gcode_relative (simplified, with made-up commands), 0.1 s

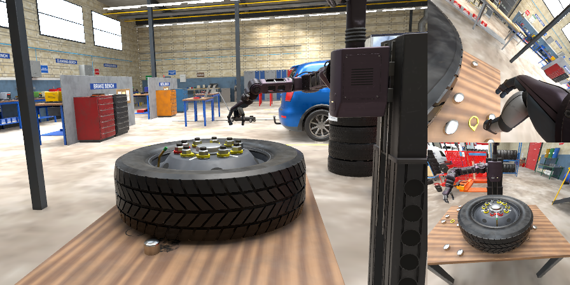R 500 -443 262, 0 1 -100, 92 -39 0, 54, tips 13 6 104, 20 73 105, 6 73 105, -9 34 55, -18 33 50. Base. Camera 328 1260 463, 17 -97 -17, -99 -16 -3

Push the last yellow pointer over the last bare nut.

G91 G1 X1.1 Y-11.5 Z-12.5 A-0.5 B-0.1 C-4.0 S54.2
